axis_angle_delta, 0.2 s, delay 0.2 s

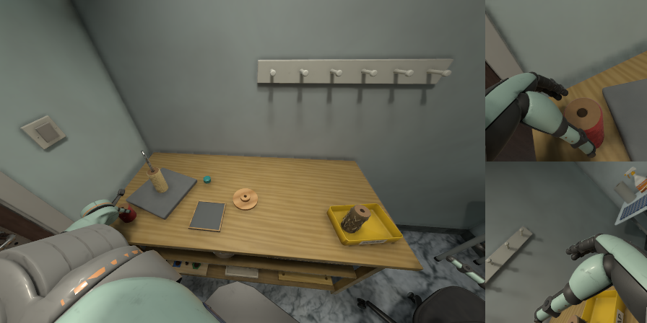R 427 -272 309, 68 72 11, 73 -68 -4, 81, tips 13 -10 103, 18 89 104, 3 90 105. L 97 693 85, 43 22 -88, 46 -89 1, 77, tips 13 6 104, 18 -82 106, 3 -86 106. Base. Head 33 40. Camera 80 47 679, 62 42 -67, 54 -84 -2

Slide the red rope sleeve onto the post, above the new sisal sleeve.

right position: 0.1 0.1 0.0; rotation: -0.16 0.99 -0.05 0.1
left position: 1.5 0.7 -2.9; gripper: 5.7; thumb: 0.0 -0.2 0.0; index: 0.0 1.2 0.0; middle: 0.0 2.0 0.0
base: 0.0 0.0 0.0
head: -0.1 0.0
